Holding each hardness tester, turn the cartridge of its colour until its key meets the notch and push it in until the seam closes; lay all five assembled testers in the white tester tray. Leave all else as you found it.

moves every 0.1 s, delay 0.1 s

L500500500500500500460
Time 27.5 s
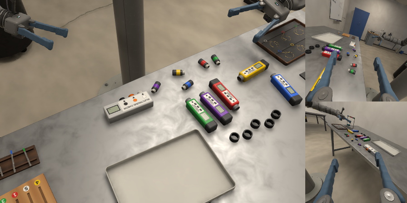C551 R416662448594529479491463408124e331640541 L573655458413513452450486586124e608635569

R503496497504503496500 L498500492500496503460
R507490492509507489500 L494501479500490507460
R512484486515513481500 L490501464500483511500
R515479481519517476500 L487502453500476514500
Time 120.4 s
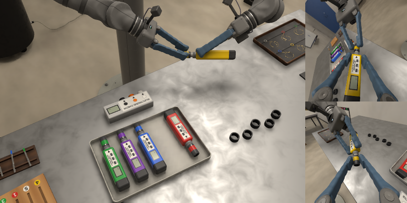C551 R525665432586549487488494401020e395596456 L535664432417547469515571568033e612614530

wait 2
R506499500497500500500
R508499500493501500500
R508499501490501500500
R507498501490501500500
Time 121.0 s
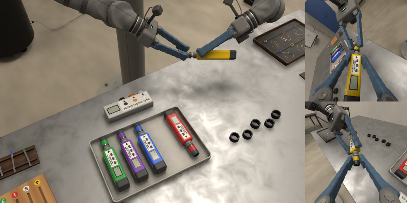C551 R526665432586549483487489401020e394600456 L536664432418547469515571569033e612613530

R505498501490500500500
R505498501490500500500
hold
hold
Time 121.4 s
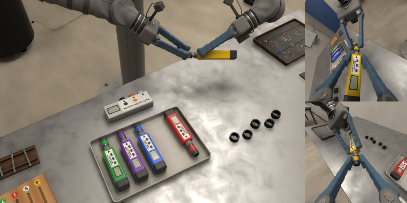C551 R526665432585548477486478404020e392606457 L536664432418547468515572568033e612613530

hold
hold
R509498500501499499500
R514498499503499499500
R518497499
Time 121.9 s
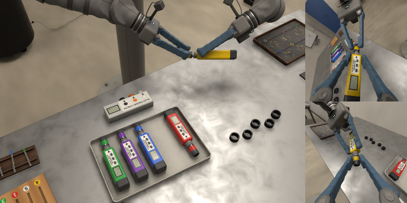C551 R526665432585548477487478403020e393605457 L536664432418547468515572568033e613613530

R519497499
R516497500
R511497501500500498500
R500498503
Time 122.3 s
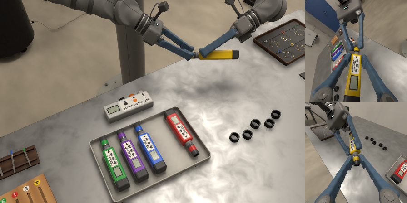C551 R529665432585549478487479403020e396603456 L537664431418548467515572568033e613613531

R490499504
R487500503e483508504
R488500502e486506504
hold
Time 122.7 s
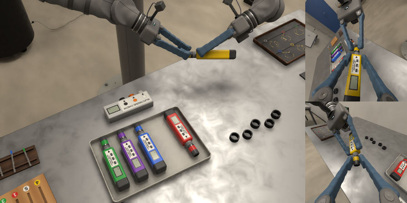C551 R526664432585547478486479403020e391606457 L534664432417547469515571568033e612614530

R495500501
hold
hold
R498500500
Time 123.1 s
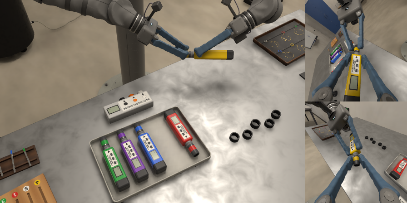C551 R525664433586547478486480403020e390607458 L533664432417546470515571569033e612614529

R500500500500500500500
hold
hold
hold
R500500500
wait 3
R499500500500500500524
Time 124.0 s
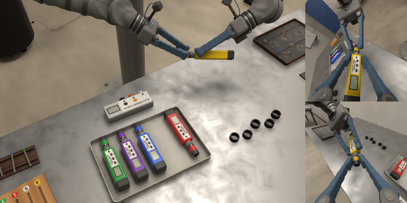C551 R525664433586547478486480403020e391607458 L534664432417547470515571569033e612614529

hold
hold
hold
hold
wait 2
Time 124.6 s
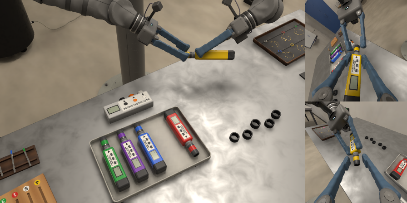C551 R525664433586547478486480403044e391607458 L534665432417547469515571568033e612614529

R494495501 L500500499500499500500
R485486503 L499500498500498501500
R475481500501503501500 L496500492502494503500
R468483493502506501500 L493501483503487506500
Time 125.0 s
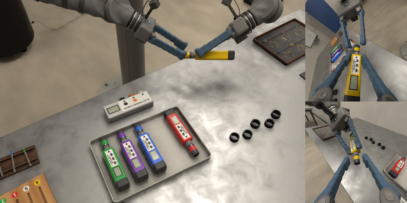C551 R520661433585547477485480403044e386604458 L534665431417546467512571569033e612614530

R464491482503510501500 L489503472505479509500
R461500472504513500500 L486504463506471512500
R461506467505515500500 L484504458507467513500
R463508466505516500500 L485505459507467514500
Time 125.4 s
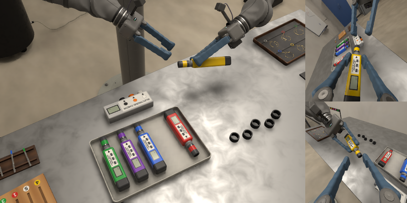C551 R507659425581549467471484406044e376603461 L529666419425540446481565574033e610618528

R466508468504515501500e482510509 L486503462506469513500
R469508471504513501500e485509508 L487503466505472512500
R470507472504513501500 L487501467505473512500e487464454
R470508472504513501500 L489503467505473511500
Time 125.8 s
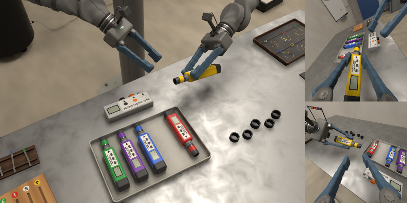C551 R495662414574551457456489411044e370606464 L523667406442533426447554565033e607612517

R467508469504514501500 L491505464507470511500
R464509467504515500500 L491507460508468512500
R460510464505517500500 L488508458509465513500
R458510463505517501500 L486508457509464514500
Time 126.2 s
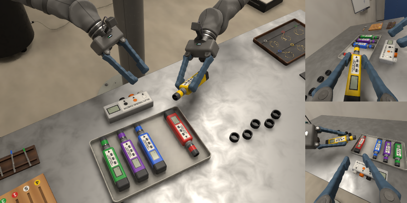C551 R485665404566554448442493419044e367607466 L520669394464533413422540548033e600608504

R458509462505518501500 L485508457509463514500
R457509462505518501500 L484508457509462514500
R457510462505518501500 L483508458509462515500
R457510462505518501500 L483508458509462515500
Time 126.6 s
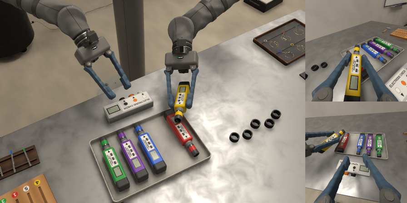C551 R468669389552559438424497435044e363607468 L515672377502540409402519506033e575616484

R460510464505517501500 L484508461509464515500
R462509466504516501500 L484508464508467514500
R468507472503513501500 L486507471507472512500
R475506479503510501500 L489506478505478509500
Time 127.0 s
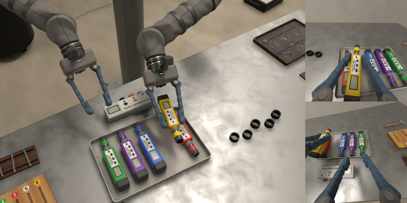C551 R454672377539563433413500450044e364607467 L510674363530552420406503467033e547621474

R485503487502507501500 L493504487503486505500
R493502494
hold
hold
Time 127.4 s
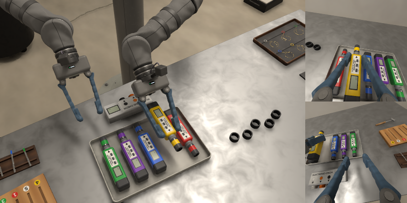C551 R450673373534564431410500456044e365606467 L508675360537555425410500456033e535621472

hold
R500500500 L500512497501500501500
L501524495
L501532493
L502531493
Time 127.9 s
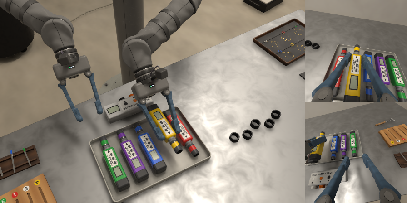C551 R450673373534564431410500456044e365606467 L508680359537556426410500455033e530623473

L502523495
L501516497
L500508499
hold
